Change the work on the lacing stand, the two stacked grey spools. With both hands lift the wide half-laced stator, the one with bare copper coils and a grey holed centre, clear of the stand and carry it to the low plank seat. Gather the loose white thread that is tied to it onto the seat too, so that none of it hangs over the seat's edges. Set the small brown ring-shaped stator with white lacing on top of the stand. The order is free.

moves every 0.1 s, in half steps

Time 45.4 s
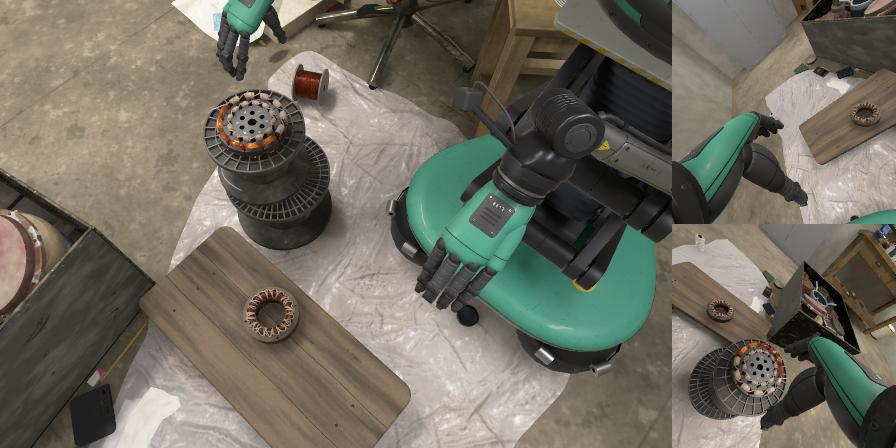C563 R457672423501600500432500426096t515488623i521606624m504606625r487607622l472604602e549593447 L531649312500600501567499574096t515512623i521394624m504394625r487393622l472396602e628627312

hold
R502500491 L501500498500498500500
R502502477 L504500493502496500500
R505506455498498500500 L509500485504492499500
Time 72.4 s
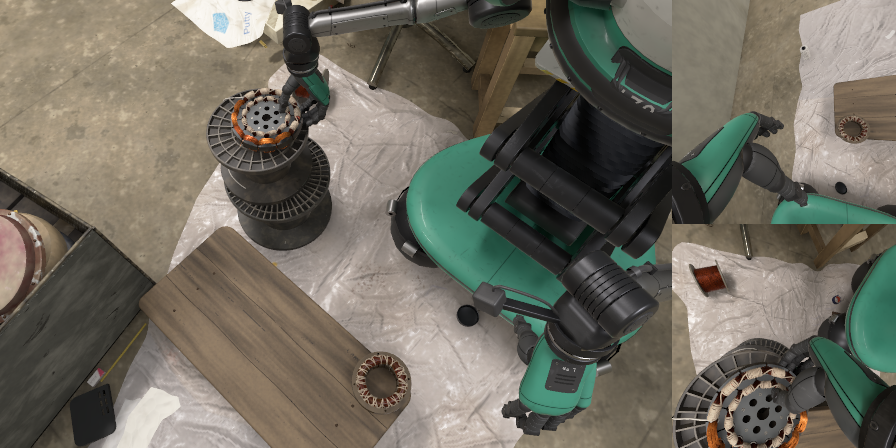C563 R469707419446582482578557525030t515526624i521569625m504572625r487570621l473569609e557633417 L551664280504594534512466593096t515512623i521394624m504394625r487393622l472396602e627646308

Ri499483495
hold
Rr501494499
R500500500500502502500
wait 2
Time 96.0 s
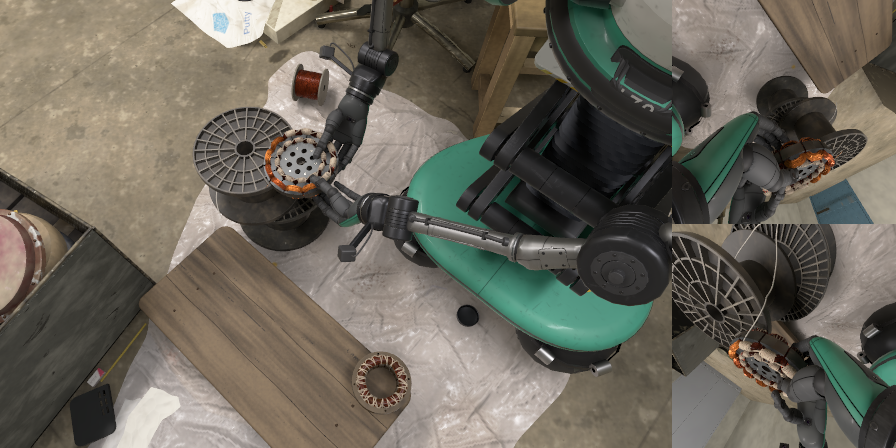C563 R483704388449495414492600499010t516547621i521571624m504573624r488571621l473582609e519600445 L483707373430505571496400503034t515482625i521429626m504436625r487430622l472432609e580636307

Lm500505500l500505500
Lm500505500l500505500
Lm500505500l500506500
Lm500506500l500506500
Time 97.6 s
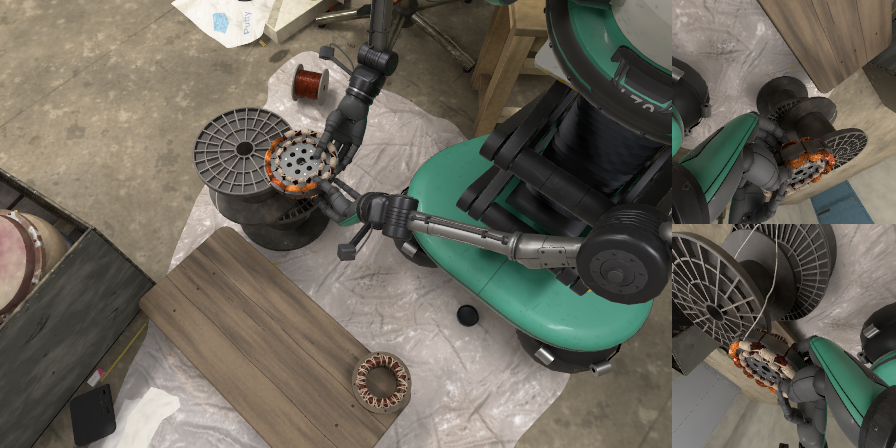C563 R483704388450495414491600499010t515546621i521571624m504572624r488571621l472581609e519600445 L483707373430506571496400504019t510473623i521433625m506446625r488434621l473444609e580635307

Rt500499500i500501500m500501500r500501500l500501500 Lt512469489m499512495
Rr500502500l500502500
Rt500499500i500502500m500502500r500502500l500503500 Lt514469488
Rt500498500i500502500m500502500r500503500l500503500 Lt515468488m501510496r500505499
Rt500496500i500503500m500504500r500505500l500504500
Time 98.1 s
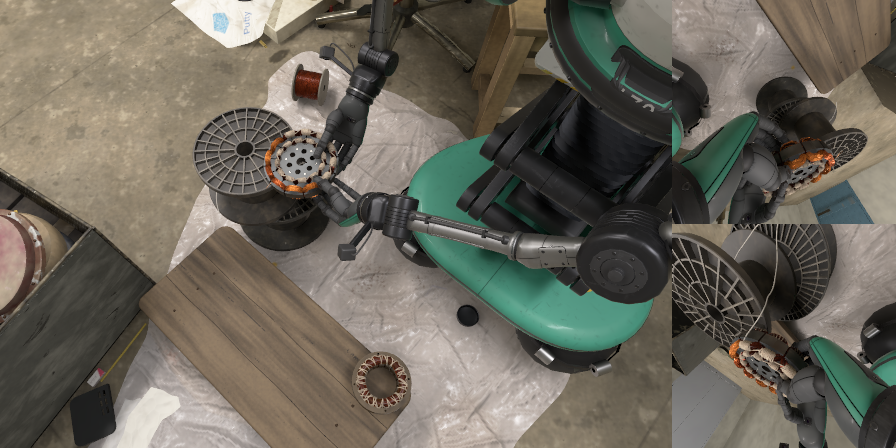C563 R483704388450494414491600498016t515544621i521574624m504575624r487573621l472584609e519600445 L483707373430506571496400504019t509473623i521433625m504446625r488434621l473444609e580635307

Rt500479502i500511500m500511500r500511500l501506500
Rt500470503i500519501m500517501r501516500l501509498 Lt516468488r500506498
Rt500467503i500522500m500520501r500520500l500512496
Rt500478501i500517499m500511500r500511500l499510496
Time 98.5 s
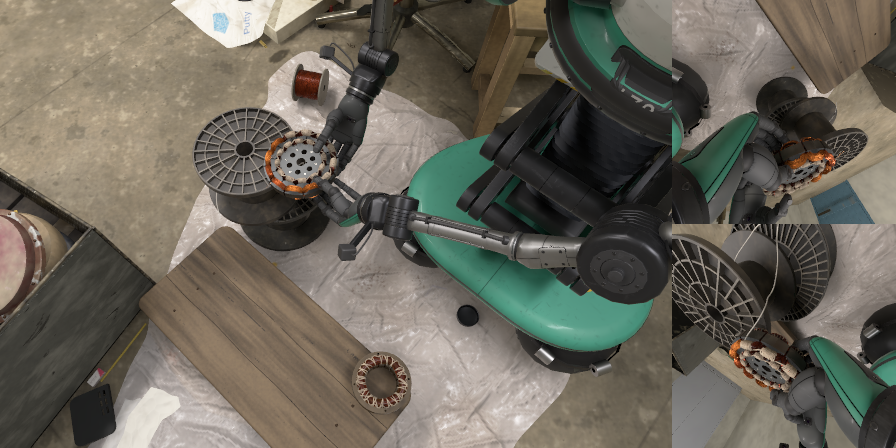C563 R483704388449494414491600499060t515517625i521593625m504591625r488589621l473594607e519600445 L483707373430506571496400505019t510473623i522433625m505446625r488434621l473444609e580635307

Rt500488500i500504500m500503500r500503500 Lt517468488m500510497
Ri500496501m500497500r500496500l500501499
Ri500493501m500496500r500496500l500498501 Lt518468487m500509497
Rt500499500i500493500m500495500l500497501
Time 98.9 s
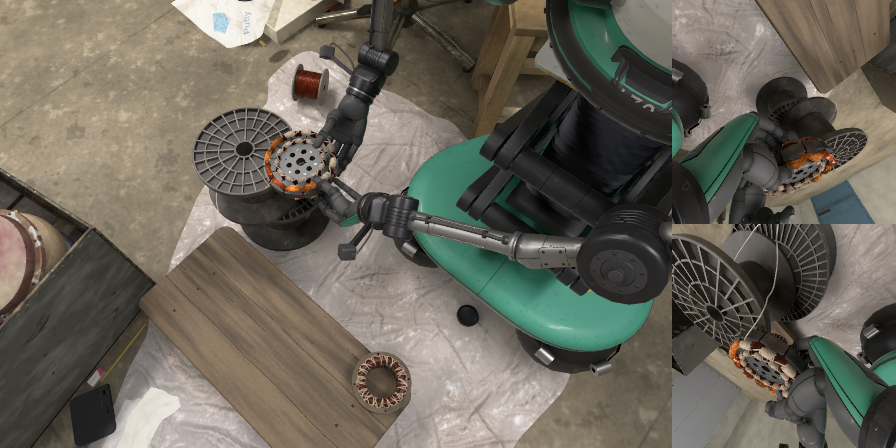C563 R483704388450495414491600499074t515505625i521595626m504593625r488591621l472599605e519600445 L483707373430506571497400505019t510474623i522433625m505446625r488434621l473444609e580635307

Rt500499500i500495500l500497502
Ri500496500l500496502 Lt519467487i498520493
Rl501496502
hold
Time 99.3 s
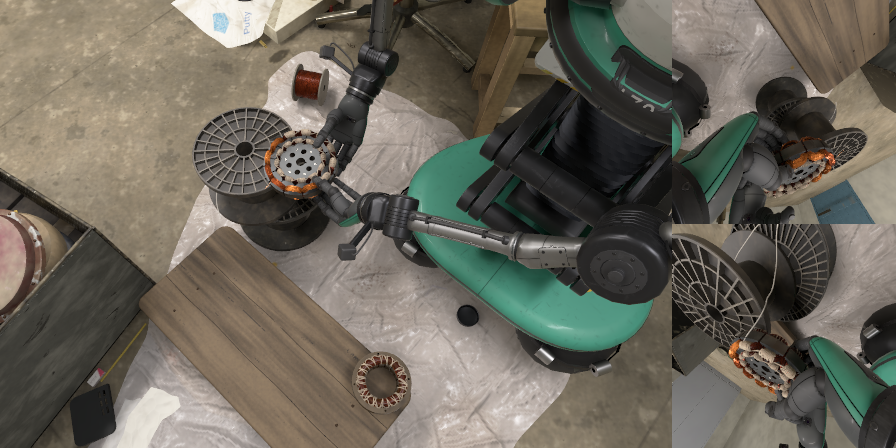C563 R483704388450495414491600499070t515504625i521590625m504590625r488590621l472594607e519600445 L483707373430506571497400505019t511474623i520434625m505446625r487434621l473444609e580635307

Rl500497501
hold
hold
hold
R500498502501502498500
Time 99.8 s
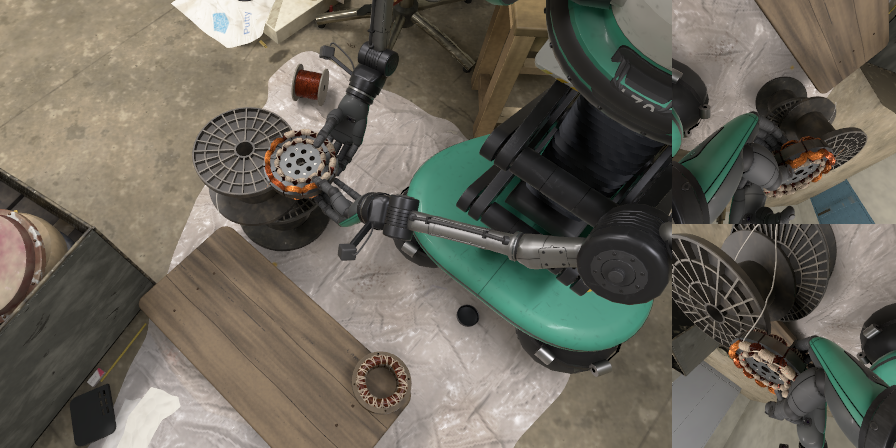C563 R483704388449495414491600499070t515504625i521589625m504590625r488590621l472591608e519600445 L483707373430505571497400505019t511473623i520434625m505446625r487434621l473444609e580636307

R499498504501506496500
R498498507502508493500
R497500511502512491500
R497500513504514491500
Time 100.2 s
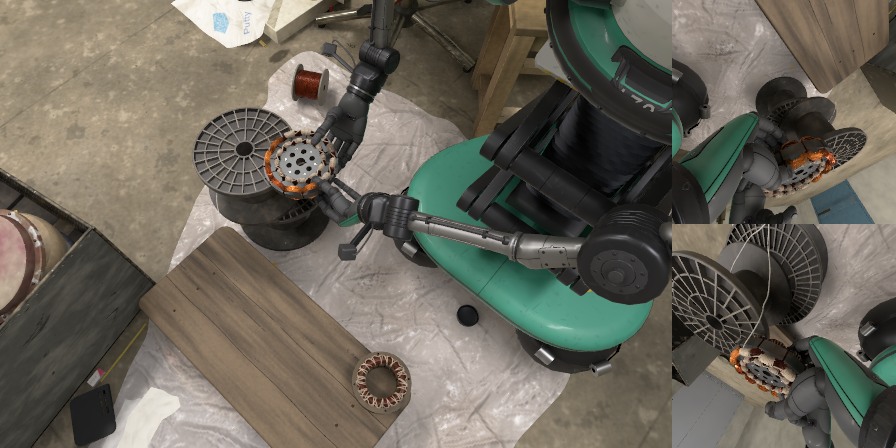C563 R483704390443499418497600501070t515504625i521589625m504590625r488590621l472591608e519598446 L483707373430505571497400505019t511473623i520434625m505446625r487434621l473444609e580636307

R495500514504514491500
R495500514504514491500
R495498514501514489500
R497498513502512491500
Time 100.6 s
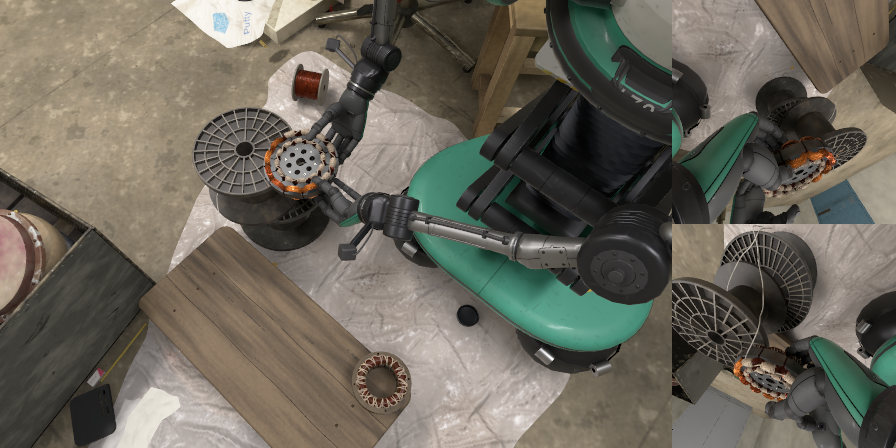C563 R481704394435505424505600503070t515504625i521589625m504590625r488590621l472591608e521596447 L483707373430505571497400505019t511473623i520434625m505446625r487434621l473444609e580636307

R496498509502510493500
hold
Lm499508498
hold
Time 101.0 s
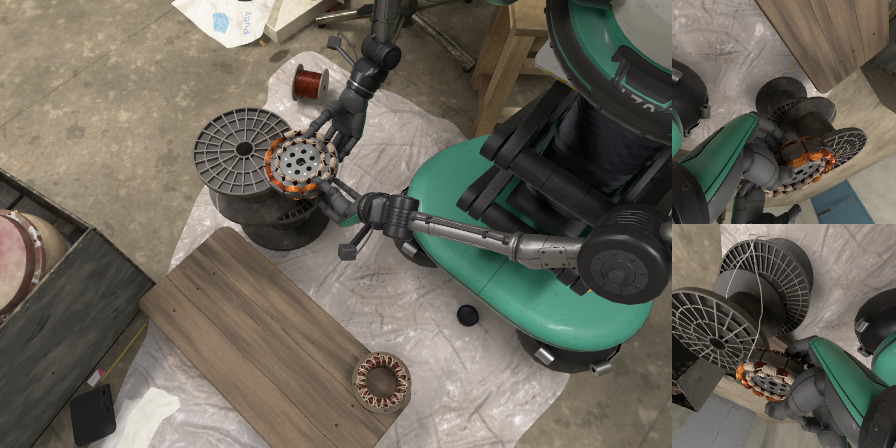C563 R481704394433508426507600504070t515504625i521589625m504590625r488590621l472591608e522595448 L483707373430505571497400505019t511473623i520434625m505446625r487434621l473444609e580636307

hold
R500500498t500503500i500496500m500496500r500496500l500493501
R497502497t500504500i500495500m500495500r500495500l500492501
Rt500504500i500495500m500495500r500495500
